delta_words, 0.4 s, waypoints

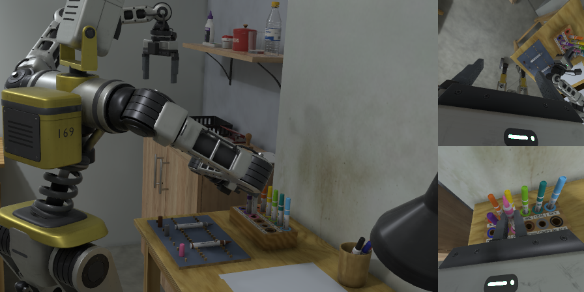R 136 518 1585, 80 50 33, 38 0 -92, 14. L -184 200 1764, 0 100 0, 81 0 -58, 110. Base. Camera 1400, 1 23 97, 100 -6 0

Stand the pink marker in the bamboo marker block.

R right 1 down 16 tipaway 0 close 14 L right 0
